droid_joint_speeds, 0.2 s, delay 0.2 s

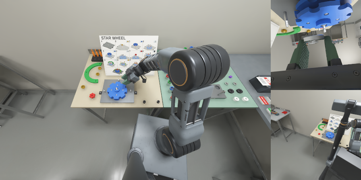R joints -30 22 116 63 57 54, 356 330 121, -29 69 -66, -93 -38 1, 35. Torso joints 478. Base. Head 12 60. Camera 5 180 638, 49 10 -87, 21 -98 0

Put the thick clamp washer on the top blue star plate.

[-0.22, 0.09, -0.06, 0.07, -0.01, -0.11, 1.00, 0.000, 0.000, 0.000, 0.00, 0.00, 0.00]
